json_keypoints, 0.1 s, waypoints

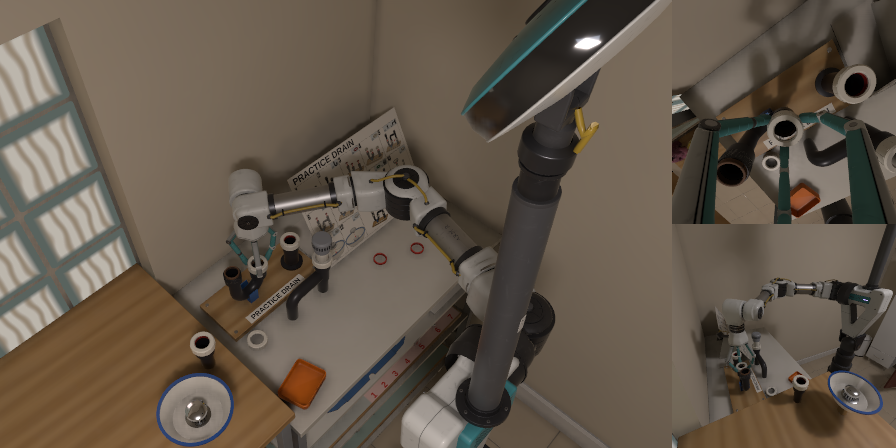R 709 -96 126, 0 0 -100, -88 -47 0, 47, tips 0 -28 198, 27 16 199, -26 16 199. Base. Camera -142 495 1522, 44 -46 -77, -72 -69 0
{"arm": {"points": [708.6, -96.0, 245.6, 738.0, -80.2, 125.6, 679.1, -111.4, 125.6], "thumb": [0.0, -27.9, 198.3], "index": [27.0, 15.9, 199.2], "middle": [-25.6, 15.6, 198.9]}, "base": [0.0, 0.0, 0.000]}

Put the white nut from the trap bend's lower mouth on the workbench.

{"arm": {"points": [696.3, -98.1, 306.9, 719.1, -85.8, 186.9, 673.5, -110.0, 186.9], "thumb": [0.0, -3.9, 191.3], "index": [-7.0, -4.1, 186.2], "middle": [7.3, -3.6, 186.9]}, "base": [0.0, -0.9, 0.000]}
